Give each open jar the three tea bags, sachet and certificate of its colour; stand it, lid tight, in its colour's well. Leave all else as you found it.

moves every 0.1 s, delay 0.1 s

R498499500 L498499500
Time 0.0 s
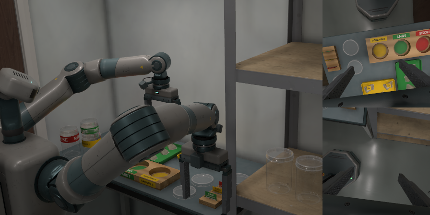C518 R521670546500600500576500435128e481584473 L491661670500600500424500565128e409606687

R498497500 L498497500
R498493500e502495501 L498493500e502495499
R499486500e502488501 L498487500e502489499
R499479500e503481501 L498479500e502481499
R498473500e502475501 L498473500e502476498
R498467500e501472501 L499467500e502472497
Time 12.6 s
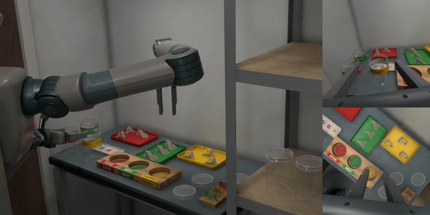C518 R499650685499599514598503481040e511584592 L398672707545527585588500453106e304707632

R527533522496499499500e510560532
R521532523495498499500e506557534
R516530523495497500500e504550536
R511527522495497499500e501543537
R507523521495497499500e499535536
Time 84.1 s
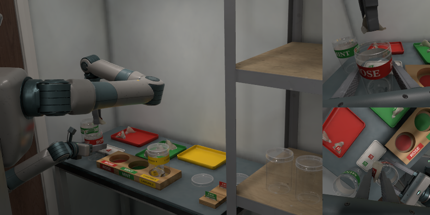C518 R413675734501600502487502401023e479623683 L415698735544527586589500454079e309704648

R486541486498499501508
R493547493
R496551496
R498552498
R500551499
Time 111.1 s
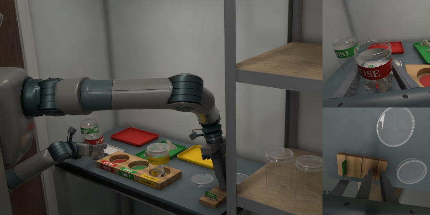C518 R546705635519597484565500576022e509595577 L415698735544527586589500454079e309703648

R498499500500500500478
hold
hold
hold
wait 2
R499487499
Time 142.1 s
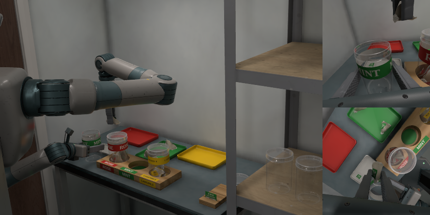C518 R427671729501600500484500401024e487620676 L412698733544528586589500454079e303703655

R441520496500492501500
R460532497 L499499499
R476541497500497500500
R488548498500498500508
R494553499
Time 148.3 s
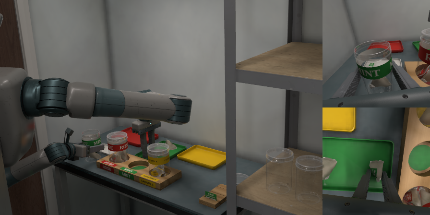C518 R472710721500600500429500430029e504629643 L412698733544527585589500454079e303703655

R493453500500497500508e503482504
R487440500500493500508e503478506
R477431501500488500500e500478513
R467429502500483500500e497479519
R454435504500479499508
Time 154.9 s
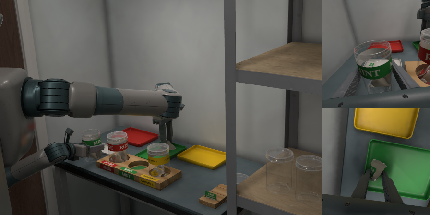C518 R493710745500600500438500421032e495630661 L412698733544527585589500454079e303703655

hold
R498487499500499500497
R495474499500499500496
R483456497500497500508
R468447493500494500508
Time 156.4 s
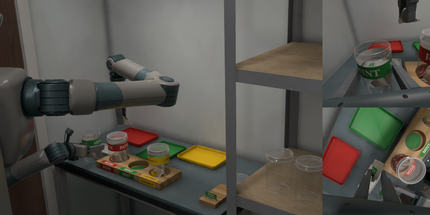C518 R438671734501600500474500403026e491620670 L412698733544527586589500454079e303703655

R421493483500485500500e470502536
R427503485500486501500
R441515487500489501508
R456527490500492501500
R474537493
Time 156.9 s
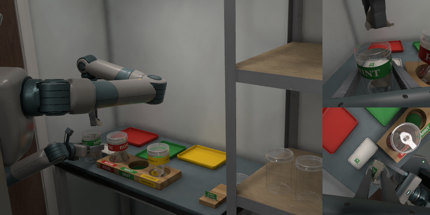C518 R412674728501600500491500400025e480623682 L412698733544527585589500454079e303702655

R487543496
R497540498500499500500
R502533498
R503521499500499500508
hold
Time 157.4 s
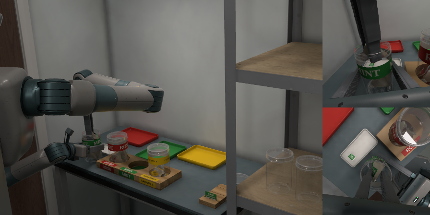C518 R410689728500600500494500400024e479631680 L412698733544527586589501454079e303702655

hold
hold
hold
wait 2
R499499499500500500510
hold
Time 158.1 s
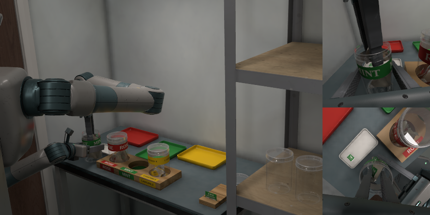C518 R410690728500600500494500400034e479631680 L412698733544527586589500454079e303702655

hold
hold
R499493499
R499483499
R500470502500498500500
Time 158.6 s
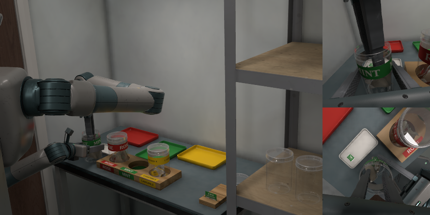C518 R410689728500600500494500400034e479631680 L412698733544527585589500454079e303702655

R501459509500495500500
R504459521500488500500
R508468535500480499500e491476516
R511484545500473500497e489481516
R512501549501467500500
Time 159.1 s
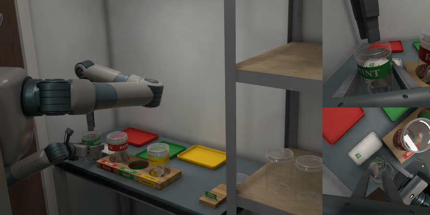C518 R412676735500600500509500400032e477622685 L412698733544527586589500454079e303702655

R511519544501463500500
R509536536501461500500
R507548526501462499500
R505554517501464499500
R502550511501470499500
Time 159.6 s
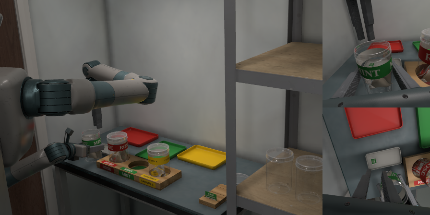C518 R416689751500600499560499420031e472626688 L412698733544528585589500454079e303703655

R501540506501477500500
R500527504501485500500
hold
R499506500501496500500
R499501499
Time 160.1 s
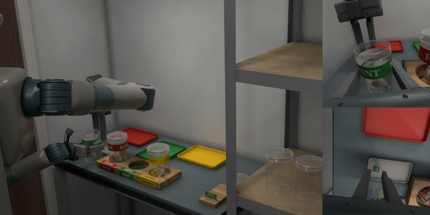C518 R416700753500600500575500434031e470631688 L412698733544527585589500454079e303703655

hold
hold
R499510499
R499521499500499500500
R499529499e495512499
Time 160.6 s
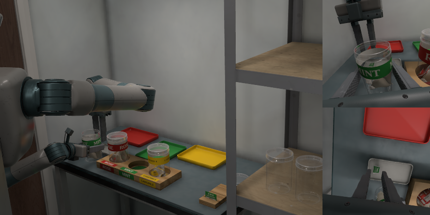C518 R416701753500600500576500435031e470632688 L412698733544527586589500454079e303703655

R499529499500498500500
R500520499
R499512499500499499497
hold
R499502499500500500497
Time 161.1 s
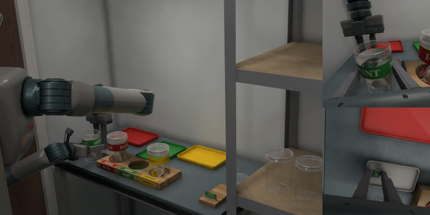C518 R416711753500600500577500437027e469635687 L412698733544527586589500454079e303702655

hold
R499500499500500500497
hold
R499500499500500500497
hold
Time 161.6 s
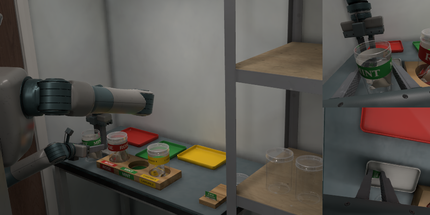C518 R416711753500600500577500437021e469635687 L412698733544527586589500454079e303702655

hold
R499487498500500500497
R499472498
R498450497
R498434494
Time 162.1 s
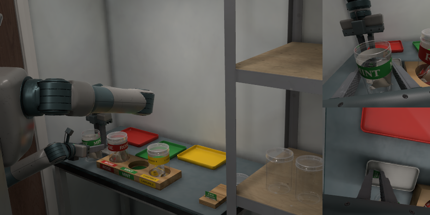C518 R416704753500600500577500437018e470633687 L412698733544528585589500454079e303702655

R496423488500500500497e511463503
R495421478
R491431462
R487448448
R486474442
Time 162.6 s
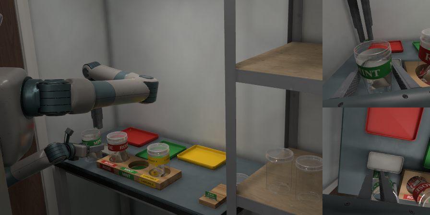C518 R414677743500600501577501436017e477620686 L412698733544527585589500454079e303703655

R486498445
R489520458
R492534473
R495538486
R497534493e500515495
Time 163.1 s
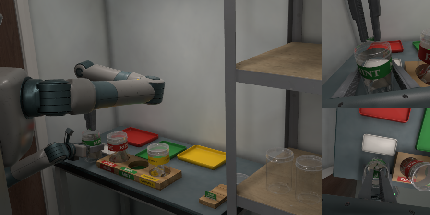C518 R411681728500600500577500437017e480625681 L412698733544528585589500454079e303703655

R498523497
hold
hold
R499500499
hold
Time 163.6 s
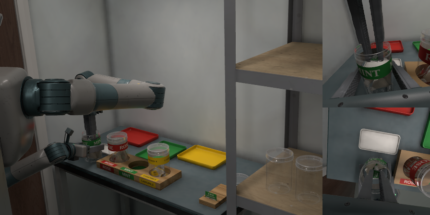C518 R410688727500600500577500436017e481627680 L412698733544527586589500454079e303702655

hold
R499499499500500500511
hold
hold
hold
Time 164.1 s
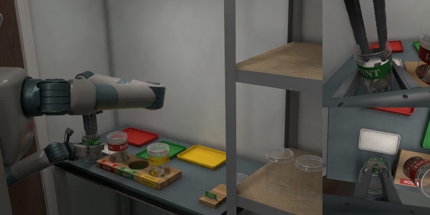C518 R410689727500600500577500436028e481627680 L412698733544527586589500454079e303702655

R499492499
R500481498
R504468494500498500500
R511460488500496500500
R522461477499491500500
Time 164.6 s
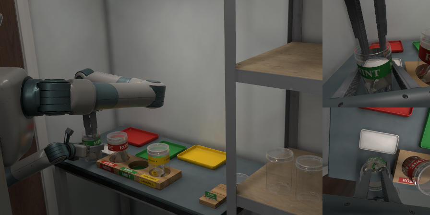C518 R411683727500600500578500437028e482623680 L412698733544527585589500454079e303702655

R535470465498487501500
R547480454498483501497
R554489447497480501500
R557495443497478501497
R558497442496478501500
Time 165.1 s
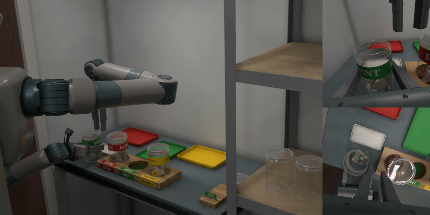C518 R428673712499600498589500454022e498617661 L412698733544527586589501454079e303702655

R558498441496478501500
R559498441496478501500
R559499441496478500500
R559499441496478500500
R560499441495478500497
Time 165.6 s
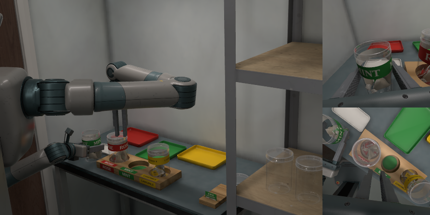C518 R452673689498600493599500484022e511611629 L412698733544527586589501454079e303702655

R560498441495478500500
R560498441496478499500
R560498442496477499500
R560500442496477499500e494474425
R560503442496477499500e489474429
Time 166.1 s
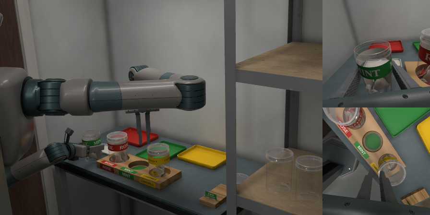C518 R477673666502599487599500514019e513600596 L412698733544527586589501454079e303703655

R560508442496477499500e486477432
R559514443496477498500
R558521445497477498500
R557526446497478497500
R557529446497478497500
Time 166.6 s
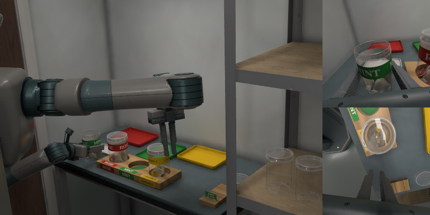C518 R504680642508598484588501547019e507591572 L412698733544528585589500454079e303703656

R557530446497478497500e484483467
R555530448497478497500e486487473
R552528451498479497500e487490476
R544524458498482497500
R534518467498486498500
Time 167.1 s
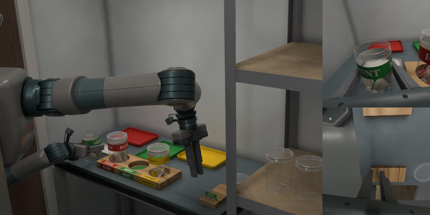C518 R526692623516597484571500570019e502585560 L412698733544527586589500454079e303703656

R522512478499490498500
hold
hold
hold
hold
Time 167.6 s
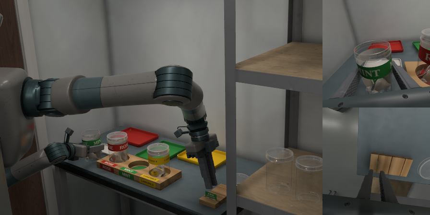C518 R532695618519597484565500576019e501584559 L412698733544528585589500454079e303703656

hold
R498509501
R497518502
R497525502
R498525501
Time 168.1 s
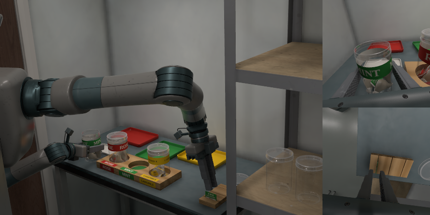C518 R532700618519597484565500576019e502585561 L412698733544528585589500454079e303703656

R498518500
R499510499
hold
R499502500
hold
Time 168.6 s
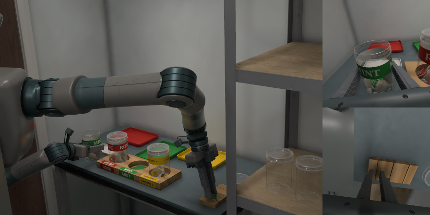C518 R531705618519597484565500576019e504586564 L412698733544527585589500454079e303703656

hold
R499499499
R498498499500500500481
hold
hold
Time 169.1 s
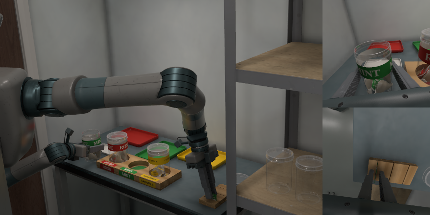C518 R531705618519597484565500576000e504587564 L412698733544527585589500454079e303703656

R499499499
hold
hold
R499488499e497501493
R498476500500499500500
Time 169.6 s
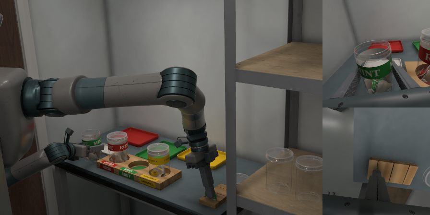C518 R531705618519597484565500576000e504587564 L412698733544527585589500454079e303703656

R494465504501497500500
R488459510501494501500
R475456523501491501500
R463455534501489502500e499496499
R453456543502488503500e504503508
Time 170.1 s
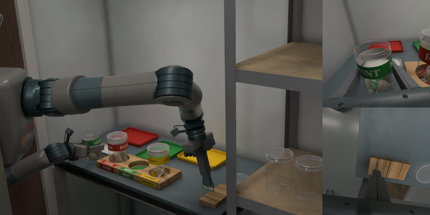C518 R525689624519597487558500581000e501583559 L412698733544527586589500454079e303703656

R448457547502487503500e508508514
R446458549502487503500
R445459549502487503500
R444463550502486503500
R442467552501486504500
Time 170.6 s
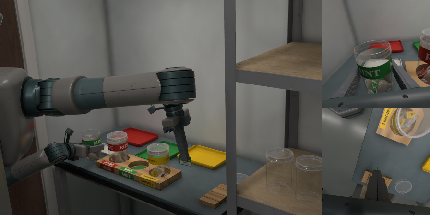C518 R504673644517598493543499590000e505587567 L412698733544527586589500454079e303702655

R440475554501486504500
R438482555501486504500
R437490556501487504500
R437495556501487504500
R437498556501487504500
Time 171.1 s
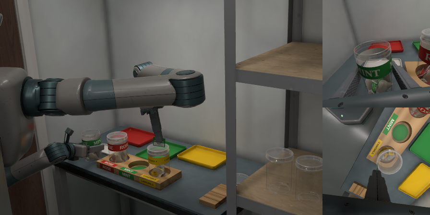C518 R482666664513599496527500596000e513598595 L412698733544528586589500454079e303702655

R436498556501487504500
R436499556501487504500e494534593
R436499556501486503500e486527595
R436499556501486503500e479524593
R436498556501486503500e473520590
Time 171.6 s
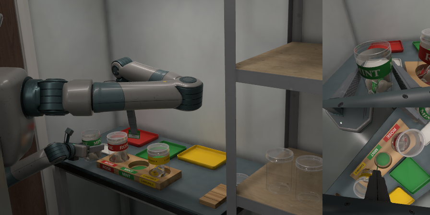C518 R457666686509600499508500600000e510612633 L412698733544527586589500454079e303703655

R436498556501487504500e467516585
R436499556500487504500e465506580
R436499556500487504500e462498575
R436500555500487504500e460491570
R439501553501487503500e457493564
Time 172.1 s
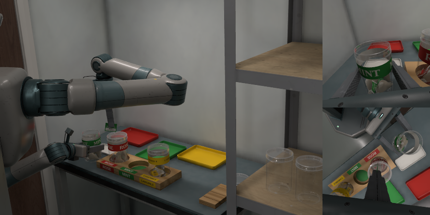C518 R429666711503600499488501599000e496614665 L412698733544527586589500454079e303703655

R444504549501488503500e460498554
R454513539501490502500
R466524529501493502500
R479534518
R488540509501498501500
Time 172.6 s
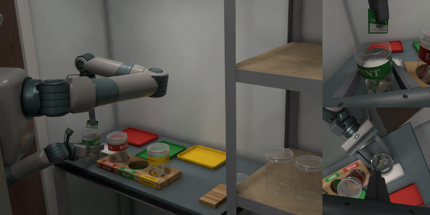C518 R412673726501600500475501597000e482616682 L412698733544527585589500454079e303703655

R494538504
R497532501
R498521500
hold
hold
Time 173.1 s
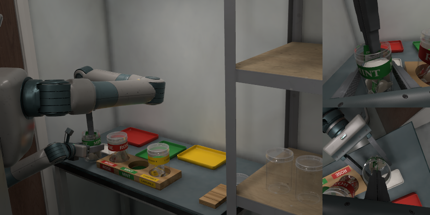C518 R410684728500600500475500597000e481623681 L412698733544527586589501454079e303703655

R499500499
hold
hold
R499499499500500500516
hold
hold
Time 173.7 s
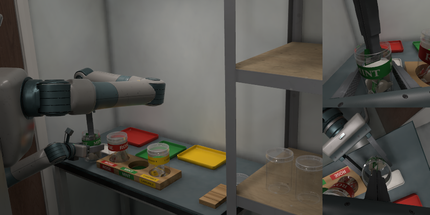C518 R410685728500600500475500597016e481623681 L412698733544527586589500454079e303703655

hold
R500492499
R501480498
R507470495
R516466491
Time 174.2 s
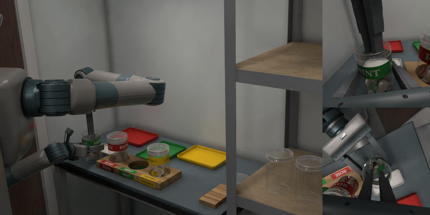C518 R411682727500600500475500597016e482621681 L412698733544528586589500454079e303703655

R531471483
R546479476
R560488469500500500540
R569494465499500500540
R573497463499500500540e543488430
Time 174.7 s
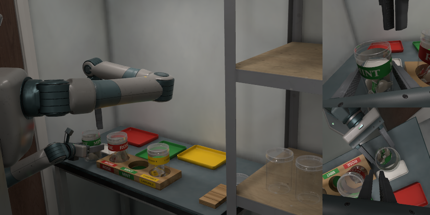C518 R430673719500600501475499597056e495616665 L412698733544527586589501454079e303703655

R574498462500500500540
R575499461500501499536
R575499461
R575499461
R576499461
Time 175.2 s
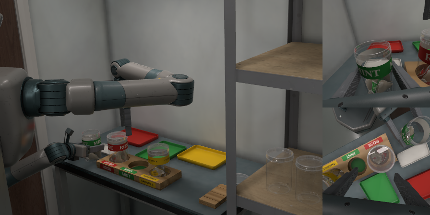C518 R458673706500600500475499597103e510611635 L412698733544527586589500454079e303703655

R576498461
R576498461
R576498462
R576499462500501500500
R576501462
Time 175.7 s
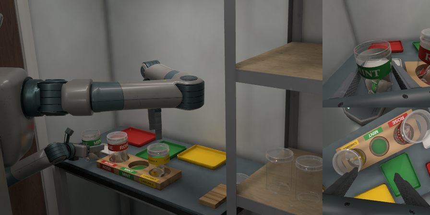C518 R492673690499600500476500597103e514604607 L412698733544527586589500454079e303703655

R576504461
R574511462
R573518463
R571526464e497495477
R570532464e498498484
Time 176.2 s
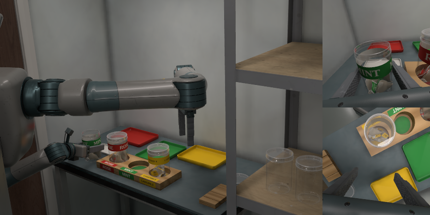C518 R519677677499600500476499597103e513599592 L412698733544527585589500454079e303703655

R569535465500501499500e499501491
R568537465e500503498
R566536466
R562535468
R554530473
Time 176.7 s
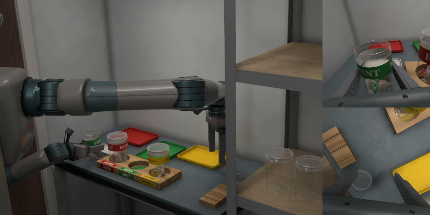C518 R547692664498600500477500597103e513600590 L412698733544528585589501454079e303703655

R542523479
R527514486500501498500
R514507492
hold
R501500498500500499500
